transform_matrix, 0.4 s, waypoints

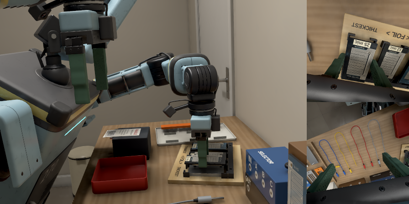R 319 -291 302, 0 0 -100, 0 100 0, 110. L 507 15 54, 0 0 -100, 13 99 0, 58. Base. Camera 470 -818 385, -10 97 -20, 99 9 -7
right matrix: -1.000 -0.001 0.001 0.319 -0.001 1.000 0.000 -0.291 -0.001 0.000 -1.000 0.302; gripper: 0.110
left matrix: -0.991 0.130 0.001 0.507 0.130 0.991 0.004 0.015 -0.001 0.004 -1.000 0.054; gripper: 0.058
base: 0.000 0.000 0.000

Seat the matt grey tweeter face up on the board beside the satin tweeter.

left matrix: -0.992 0.129 0.001 0.508 0.129 0.992 0.003 0.015 0.000 0.004 -1.000 0.038; gripper: 0.054
